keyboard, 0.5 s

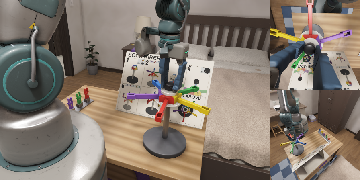R 111 291 637, 0 100 1, -80 0 60, 33. Camera 543, 1 44 90, 100 -1 0

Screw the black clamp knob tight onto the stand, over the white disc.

> d17 w4 k1 e61 x6
